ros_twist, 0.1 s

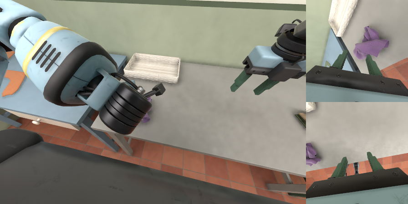R 486 -227 248, 9 0 -100, 0 -100 0, 60. L 426 145 178, 65 29 -70, -62 -32 -71, 57. Base. Head 12 52. Camera 197 16 478, 60 13 -79, 21 -98 0

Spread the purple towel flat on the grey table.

right_twist: {linear: {x: 0.000, y: 0.000, z: 0.000}, angular: {x: 0.00, y: 0.00, z: 0.00}}
right_gripper: {position: 0.060}
left_twist: {linear: {x: -0.028, y: -0.015, z: -0.069}, angular: {x: 0.10, y: -0.03, z: -0.06}}
left_gripper: {position: 0.057}
cmd_vel: {linear: {x: 0.000, y: 0.000}, angular: {z: 0.00}}
head: {pan: 0.00, tilt: 0.00}
